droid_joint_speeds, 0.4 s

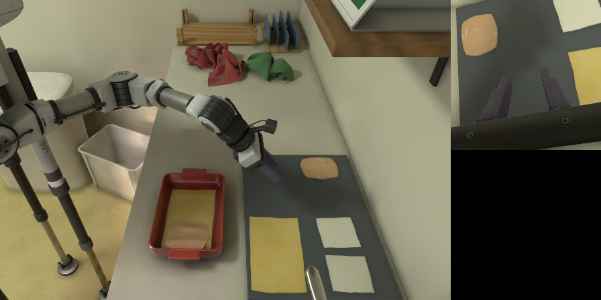R joints -83 85 79 97 122 74 -48, 787 386 977, 53 35 -77, 55 -83 0, 40. Torso joints 622. Base. Camera 1047 -235 1604, -42 64 -65, 84 55 0

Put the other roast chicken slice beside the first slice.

[0.30, 0.01, -0.04, -0.91, -0.12, -0.33, 0.53, 0.66, 0.000, 0.000, 0.000, 0.000]
